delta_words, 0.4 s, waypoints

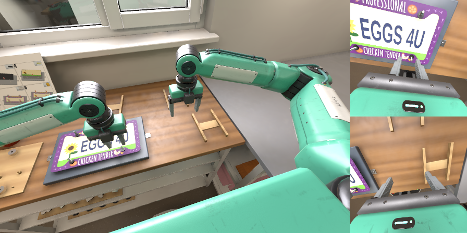R 37 407 395, 0 100 1, 96 0 27, 92. L -211 442 267, 0 100 1, 96 0 28, 37. Base. Head -16 48. Camera 524, 0 75 67, 100 0 0

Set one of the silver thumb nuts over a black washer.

R left 1 tipaway 0 L left 158 up 8 near 1 tipaway 0 E500500
